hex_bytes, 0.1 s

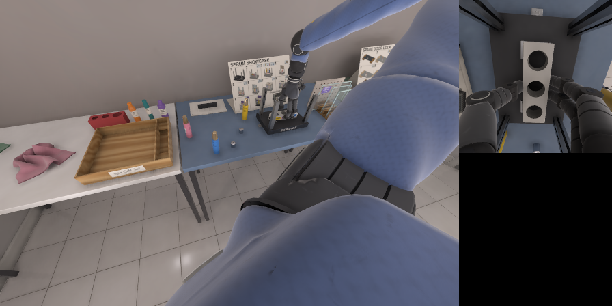R 320 524 777, 0 100 -2, 27 -2 -96, 42, tips 0 -32 176, 15 32 178, -15 32 178. Base. Head -47 48. Camera 593, 0 75 66, 100 0 0

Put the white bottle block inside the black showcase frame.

8067E87FF800800800D21800800800800800800800800800800800800800800
